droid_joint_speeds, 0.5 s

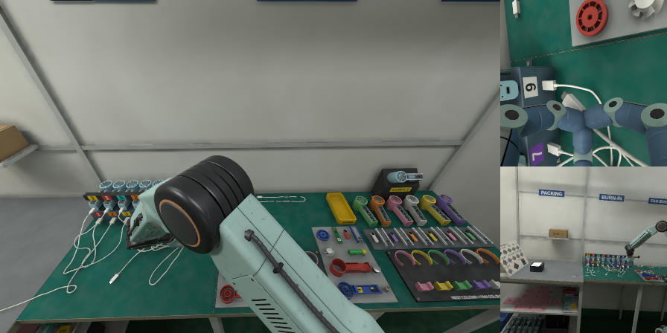R joints -30 40 93 -56 54 -44, 534 144 96, 33 -52 -79, -30 74 -61, 0, tips 0 -7 131, 9 4 133, -8 4 133. Torso joints 266. Base. Camera 51 169 731, 71 -38 -59, -47 -88 0

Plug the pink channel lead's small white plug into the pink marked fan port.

[0.27, -0.17, 0.35, -0.91, -0.59, -0.31, 1.00, 0.000, 0.000, 0.000, 0.000, 0.000, 0.000, 0.000, 0.000, 0.000, 0.000, 0.000, 0.000, 0.000]
